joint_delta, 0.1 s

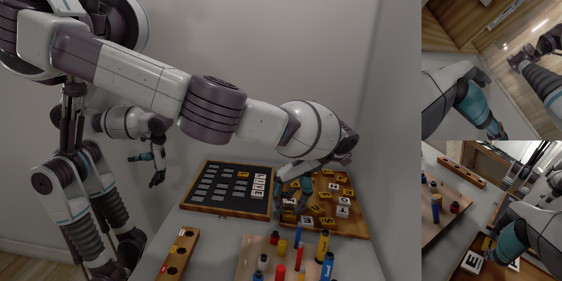R joints 86 13 -97 60 103 -103 -134, 668 -46 860, 1 -11 -99, -100 -7 0, 13, tips 21 34 153, 23 81 155, 9 54 93. L joints -31 6 0 140 0 -110 0, 61 233 768, -77 10 -63, -63 -2 78, 119, tips 21 14 152, 30 -130 154, 6 -130 154. Torso joints 542. Base. Camera 603 -848 1374, -20 91 -36, 98 22 1

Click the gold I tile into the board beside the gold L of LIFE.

R498500500499498502499500t500500500i500500500m500500499 Lt500500500m500500500 B500500500
